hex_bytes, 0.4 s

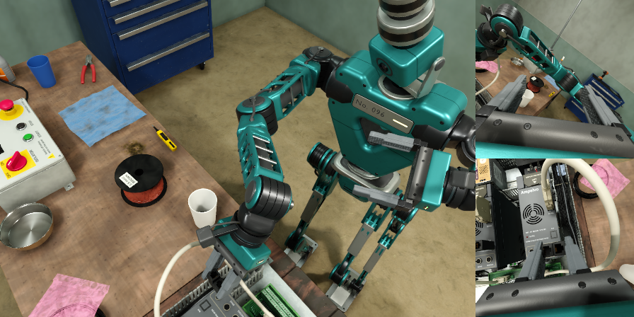R -35 673 259, -41 85 -33, -63 0 78, 36. L 235 514 412, -91 7 40, 35 -38 86, 94. Camera 964, 0 77 64, 100 0 0

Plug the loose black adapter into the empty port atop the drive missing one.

82480882B800800800B97800800801800800800000
